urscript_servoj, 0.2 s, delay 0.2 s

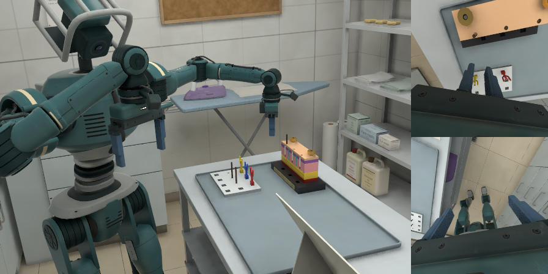R joints 97 34 -65 106 -76 115 -103, 396 -128 1230, 0 0 -100, 0 -100 0, 110. L joints 88 107 -93 95 90 -86 19, 265 616 1035, 0 1 -100, 52 -85 -1, 21. Torso joints 491. Base. Camera 1110 -698 1573, -63 70 -33, 75 65 -6
servoj([1.6862, 0.5862, -1.1400, 1.8474, -1.3228, 2.0135, -1.8034]) # right
rq_move(0) # right
servoj([1.5364, 1.8690, -1.6168, 1.6555, 1.5672, -1.4929, 0.3324]) # left
rq_move(205) # left
set_torso([0.491])
set_base([0.000, 0.000, 0.0000])

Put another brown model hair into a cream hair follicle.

servoj([1.6839, 0.5875, -1.1413, 1.8498, -1.3248, 2.0115, -1.8032]) # right
servoj([1.4917, 2.0606, -1.7388, 2.0086, 1.5013, -1.3355, -0.1125]) # left
set_base([0.000, 0.000, -0.0001])
